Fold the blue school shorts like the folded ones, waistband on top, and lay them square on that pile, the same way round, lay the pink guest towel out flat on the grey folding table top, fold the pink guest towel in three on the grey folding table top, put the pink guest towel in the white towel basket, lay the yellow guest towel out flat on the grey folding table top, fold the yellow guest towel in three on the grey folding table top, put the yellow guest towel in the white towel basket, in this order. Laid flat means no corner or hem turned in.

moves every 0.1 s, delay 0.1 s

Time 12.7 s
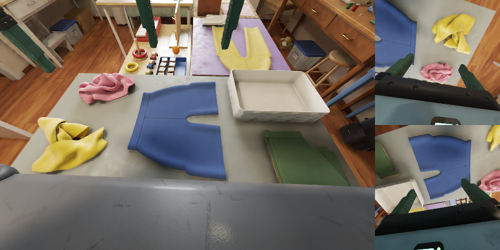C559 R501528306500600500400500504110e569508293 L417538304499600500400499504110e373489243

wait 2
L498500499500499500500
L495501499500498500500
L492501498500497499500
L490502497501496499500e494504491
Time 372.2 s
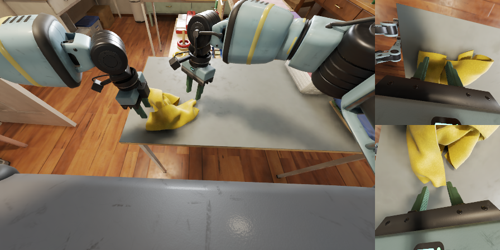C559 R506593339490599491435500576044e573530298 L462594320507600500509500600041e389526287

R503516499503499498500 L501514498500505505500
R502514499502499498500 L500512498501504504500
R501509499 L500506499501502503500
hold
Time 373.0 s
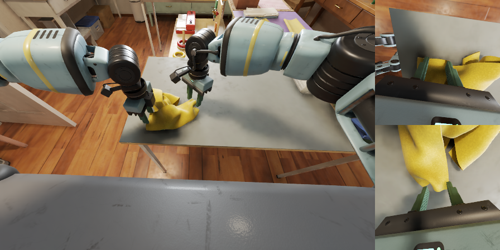C559 R507601338494600495434500575044e573533298 L462600319498600500516500599041e393528290

R499506501501499499500 L500506499499500500500
R499505501 L500505500
R499503500 L500503500
hold
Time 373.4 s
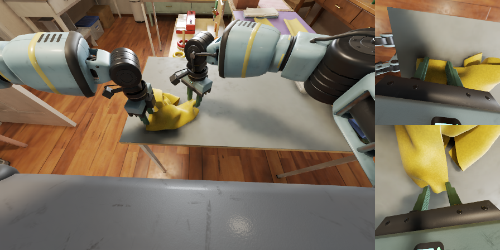C559 R506603338495600496433500575039e572534298 L462602319498600500516501599041e393529290

hold
hold
R500501500 L499502500
R500502500
R500503500 L500503500
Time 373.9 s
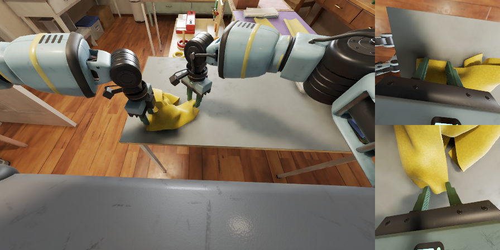C559 R506603338495600496433500575039e572534298 L462602319498600500516501599041e393530290

R500503500
R500503500 L500502500
R500503500
hold
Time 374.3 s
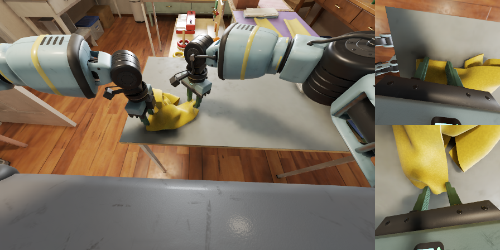C559 R506604338495600496433500575039e572535298 L462603319498600500516501599041e393530290

hold
R500502500500500500490 L500502500500500500490
R500502500500500500490 L500502499500500500490
R500502500500500500490 L499502497500500500490
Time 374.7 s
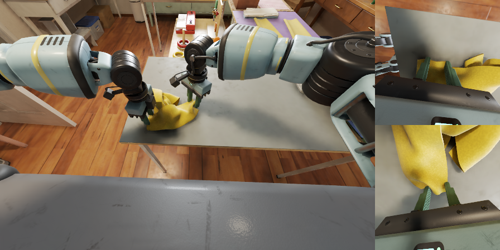C559 R506604338495600496433500575029e572535298 L462603319498600500516500599031e393530290

R500502500499500500490 L499502497500500500490
R500503500499500500490 L499502497500500500490
R500503500500500500491 L499502496500500500490
R500502500500500500492 L499503496500500500492
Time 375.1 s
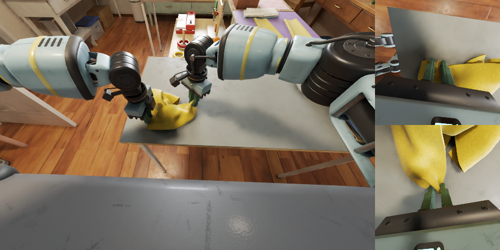C559 R506605339495600495433500575010e572535298 L461603317499600500516500599011e393530290

R501503500500500500495 L500503496499501500495
R501503500 L500502496
L499502496
L499503497
